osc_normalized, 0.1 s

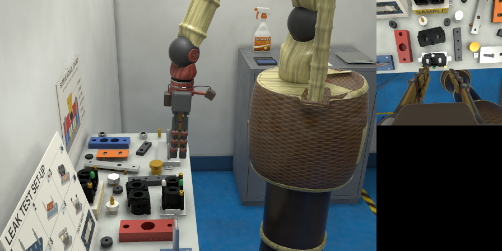R 325 414 1031, 6 3 -100, 37 -93 -1, 55. Camera -85 1485 1611, 30 -86 -41, -94 -33 0

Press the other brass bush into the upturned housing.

done
